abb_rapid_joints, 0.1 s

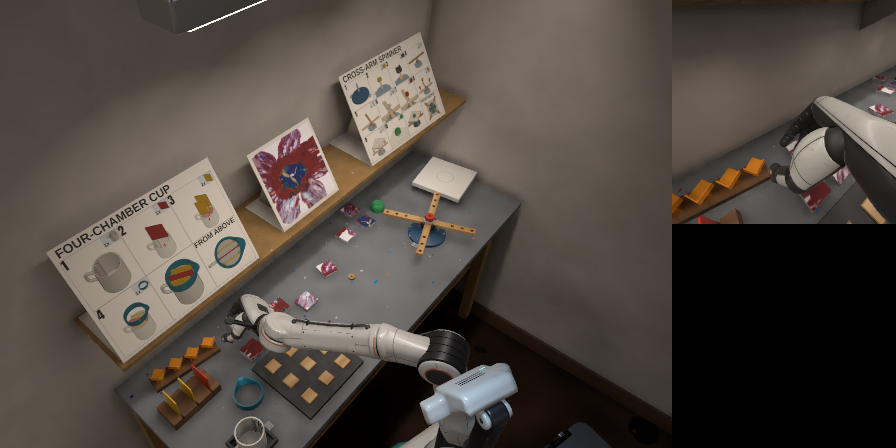R joints -37 9 100 -60 39 107, 666 369 899, 36 50 -79, 83 -56 2, 21, tips 22 36 175, 22 95 177, 9 62 105, -14 57 93, -30 56 84. Torso joints 256. Base. Camera -251 599 2202, 60 -39 -70, -55 -84 0
MoveAbsJ [-37.2,9.0,100.4,-59.7,39.0,107.4], vmax, fine, tool0;
g_MoveTo 20.6;
Set_thumb [21.9,36.2,175.5];
Set_index [22.2,94.7,176.9];
Set_middle [8.9,61.6,104.6];
Set_ring [-13.9,57.2,92.7];
Set_little [-30.2,56.0,83.5];
Set_torso [256.0];
Set_base [0.0,0.0,0.0];

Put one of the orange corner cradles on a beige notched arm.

MoveAbsJ [-39.3,14.9,95.4,-59.2,38.0,113.6], vmax, fine, tool0;
g_MoveTo 16.9;
Set_thumb [21.9,41.2,174.5];
Set_index [22.2,89.7,176.0];
Set_middle [8.9,61.6,102.6];
Set_ring [-13.9,57.2,90.7];
Set_little [-30.2,56.0,82.5];
Set_base [0.1,0.1,0.0];
